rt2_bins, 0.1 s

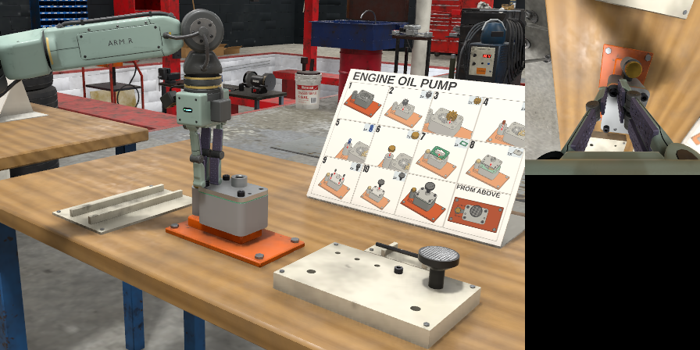R 678 276 117, 0 -1 -100, 83 56 0, 17. Base. Camera 334 -716 420, 40 87 -28, 91 -41 1

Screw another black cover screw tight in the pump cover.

0 128 128 128 127 129 171 219 128 128 128
